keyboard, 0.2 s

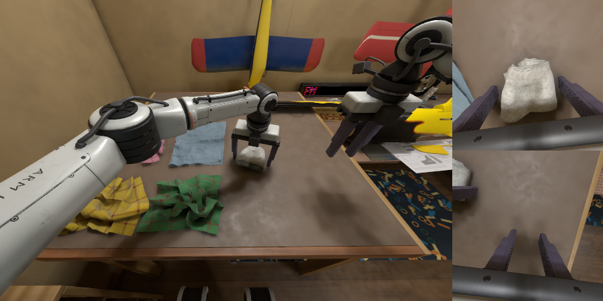R 327 305 301, 0 100 0, 100 0 1, 45. L 99 434 389, 3 99 10, 96 0 -28, 120. Base. Head 0 45. Camera 1228, 0 71 71, 100 0 0

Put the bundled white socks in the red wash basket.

L> x4
